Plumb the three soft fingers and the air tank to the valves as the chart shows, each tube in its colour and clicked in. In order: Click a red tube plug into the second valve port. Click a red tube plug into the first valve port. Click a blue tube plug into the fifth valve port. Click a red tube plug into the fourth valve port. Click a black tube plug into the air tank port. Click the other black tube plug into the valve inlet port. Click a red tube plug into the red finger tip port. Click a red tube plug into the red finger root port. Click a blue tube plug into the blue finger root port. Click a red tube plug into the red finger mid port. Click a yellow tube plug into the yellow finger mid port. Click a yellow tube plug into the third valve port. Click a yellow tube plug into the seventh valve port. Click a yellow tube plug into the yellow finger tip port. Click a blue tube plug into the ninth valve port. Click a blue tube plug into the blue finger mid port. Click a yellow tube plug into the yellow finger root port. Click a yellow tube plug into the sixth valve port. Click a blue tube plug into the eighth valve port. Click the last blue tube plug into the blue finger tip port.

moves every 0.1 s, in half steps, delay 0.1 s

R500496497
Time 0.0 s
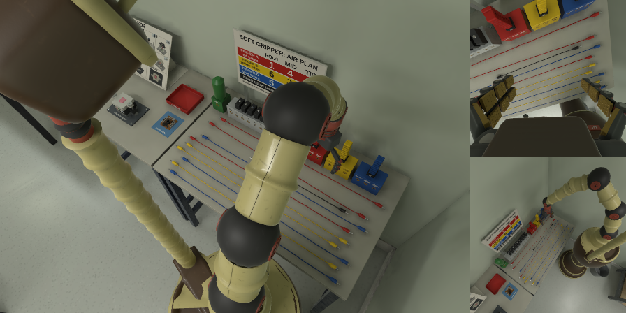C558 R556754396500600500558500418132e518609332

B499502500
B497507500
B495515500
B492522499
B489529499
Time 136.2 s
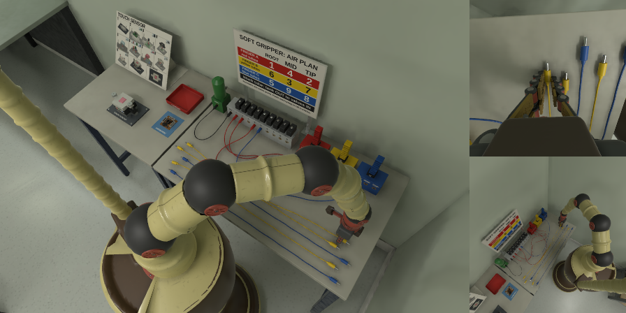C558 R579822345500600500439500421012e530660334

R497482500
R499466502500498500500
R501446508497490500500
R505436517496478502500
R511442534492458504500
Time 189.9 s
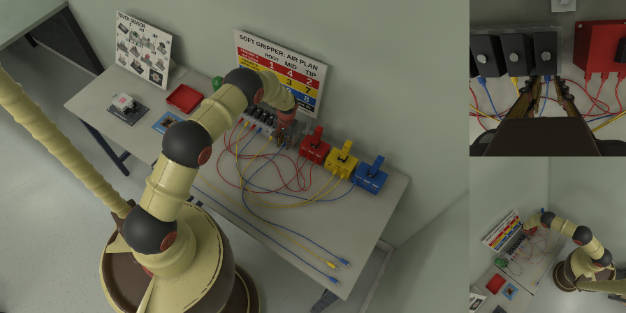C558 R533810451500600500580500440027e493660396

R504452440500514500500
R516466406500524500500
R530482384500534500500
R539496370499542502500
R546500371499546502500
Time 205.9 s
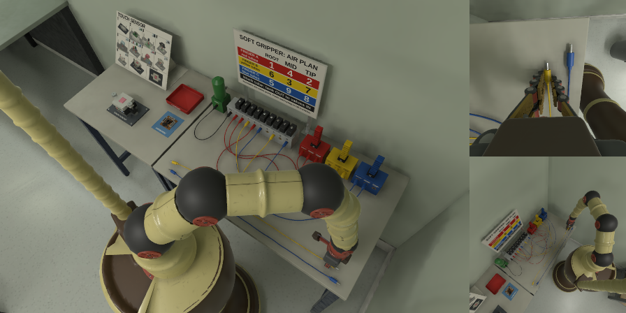C558 R564822322500600500439500420012e529654320

hold
hold
R497482500
R498464503500498500500
R499442517500490500500
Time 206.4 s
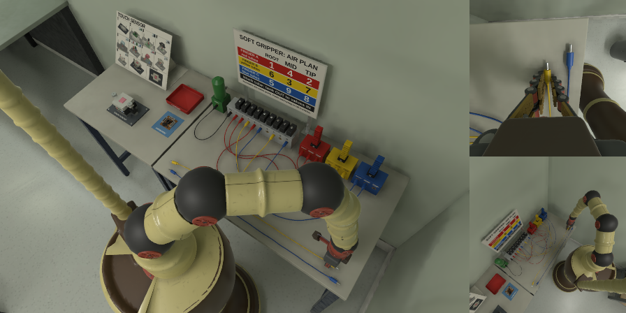C558 R564820322500600500439500420012e529653320

R497432536500480500500
R498440567500464500500
R496458596500448500500
R498476613499440502500
R498484618500436500500
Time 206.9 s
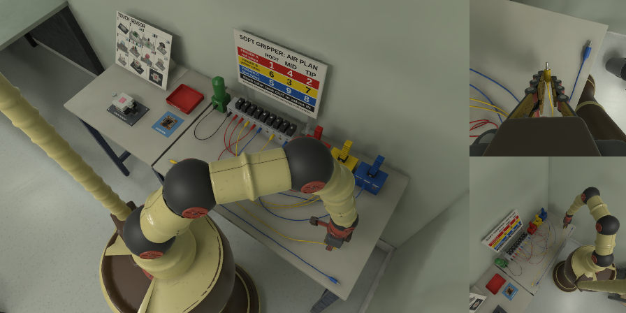C558 R564808337501600499466500406012e523642329

R498490618502436501500
R498492616503436500500
R498492616503436500500
R497492617503436500500
R498492618502436501500
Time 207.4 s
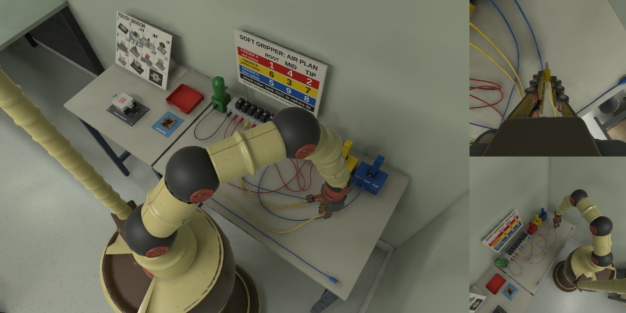C558 R565806368501600499522499403012e520643348

R497492617502434501500
R499492614503436500500
R500494610503440500500
R506502599503450500500
R512510588501460498500
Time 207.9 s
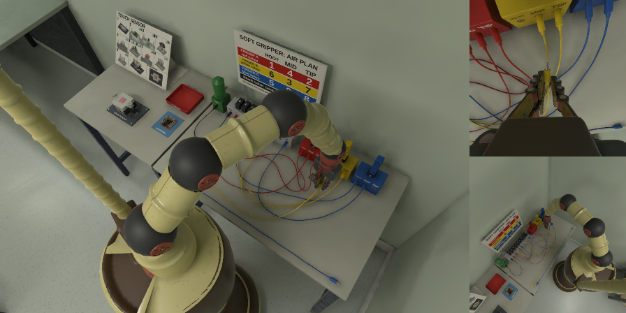C558 R566805397500600500571500429012e515648364

R520522569500476500500
R526528551503490500500
R524526531503498500500
R515514517
R506504505
